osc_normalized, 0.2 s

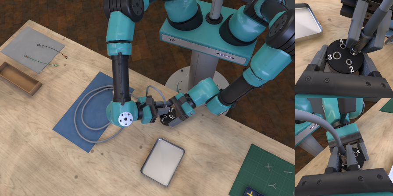R 598 -15 81, -59 74 -32, 78 63 0, 15. L 603 0 24, 71 -59 -38, -64 -77 0, 69. Camera 983 164 979, -39 -26 -88, -42 91 -8

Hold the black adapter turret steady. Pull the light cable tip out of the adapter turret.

[0.000, 0.000, -0.034, 0.000, 0.000, 0.000, 0.86, 0.000, 0.000, 0.000, 0.000, 0.000, 0.000, -0.19]
